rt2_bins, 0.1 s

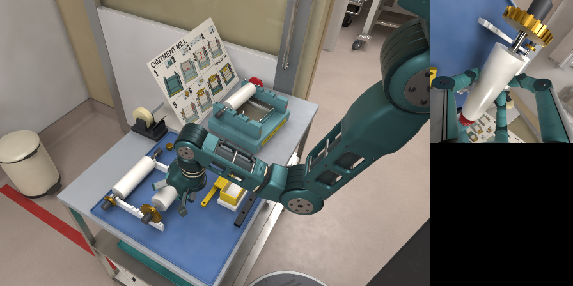R 386 331 118, 53 39 -76, 61 45 65, 42, tips 0 -50 153, 17 10 147, -16 9 147. Base. Camera -151 412 825, 64 -27 -72, -39 -92 0

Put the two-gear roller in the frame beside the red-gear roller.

0 128 128 128 128 128 128 209 128 128 128 129 128 128 128 127 128 128 128 128
